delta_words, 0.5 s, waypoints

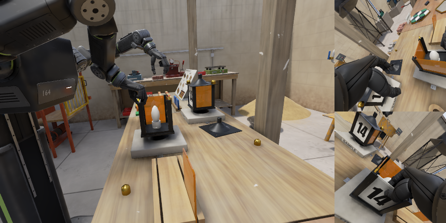R -122 154 672, 15 99 2, 98 -15 9, 0, tips 13 32 104, 20 42 105, 5 42 105, -8 36 47, -18 35 43. L -41 36 850, 0 100 0, -89 0 46, 48, tips 13 -9 105, 20 -69 105, 5 -69 105, -8 -34 55, -18 -33 50. Base. Camera 339, -2 28 96, 100 8 0

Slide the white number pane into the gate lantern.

R down 3 open 3t500495500i500505500m500503499r500500500l500500500 L right 0 open 1t500500500i500500500m500500500r500500500l500500499 B500500500
